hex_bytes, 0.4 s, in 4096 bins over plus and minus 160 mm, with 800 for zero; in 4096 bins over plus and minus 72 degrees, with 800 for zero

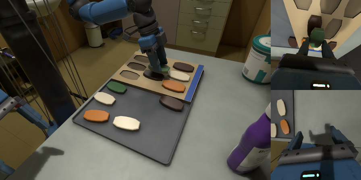R -250 308 185, 45 89 -12, -28 1 -96, 94. L 71 346 518, 30 94 -15, 51 -3 86, 43. Base. Camera 417, -4 67 74, 100 6 0

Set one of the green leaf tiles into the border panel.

8008008008008008000008F6A0F837803800810AA0800800800
